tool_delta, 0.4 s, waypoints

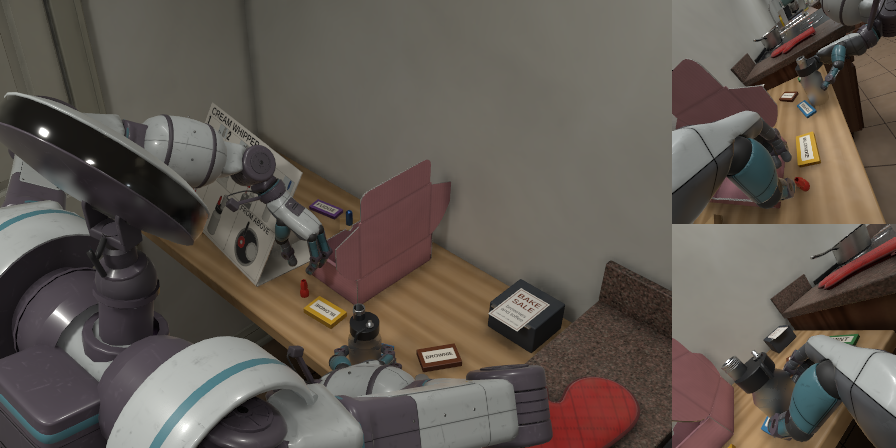R 18 1231 1182, 10 38 92, 99 0 -11, 59, tips 21 16 153, 29 96 155, 6 96 154. L -117 1198 1438, 0 100 1, -92 0 39, 27, tips 21 -35 153, 33 -82 155, 9 -82 154. Base. Camera 1299, -2 60 80, 100 3 0

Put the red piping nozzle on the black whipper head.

R500500500500500500485t503534493i499477496m500489498 L500500563500500505501t500500500i500500500m500500500 B500500500
